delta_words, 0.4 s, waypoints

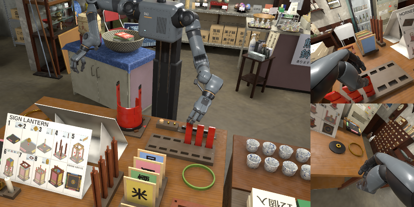R -484 730 1620, -1 100 0, -74 0 -68, 17, tips 17 30 123, 25 64 125, 6 63 125, -13 40 67. L 210 754 1113, -38 92 5, 27 6 96, 22, tips 16 -28 123, 25 -66 124, 6 -66 124, -13 -40 67. Base. Camera 938, 2 51 86, 100 -4 0

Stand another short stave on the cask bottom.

R right 0 open 1t500500500i500501500m500500500r500500500 L right 2 down 28 tipaway 0 open 1t500499500i500501500m500501500r500500500 B500500500
